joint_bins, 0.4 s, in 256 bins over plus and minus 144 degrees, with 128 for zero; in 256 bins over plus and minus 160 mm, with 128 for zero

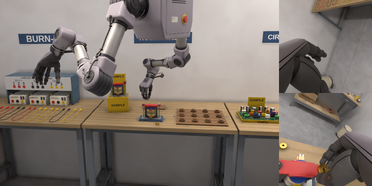R joints 8 28 73 64 -91 -104, 378 -390 152, 1 0 -100, -6 100 0, 17, tips 16 29 124, 22 62 126, 5 61 125, -12 43 56, -28 41 51. L joints -10 34 139 14 -101 14, 360 395 415, -16 28 -95, -99 -2 16, 96, tips 15 12 123, 26 -105 124, 5 -106 125, -16 -106 122, -40 -102 103. Torso joints 781. Base. Camera -731 1126 686, 59 -76 -26, -79 -61 -2

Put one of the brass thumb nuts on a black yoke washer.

135 122 120 118 120 114 6 128 128 128 128 128 128 128 128 128 128 128 128 128 128 128 128 128 128 128 128 128 255 128 128 128 128 128 128 128 128 128 128 128 128 128 128 128 128 128 128 128
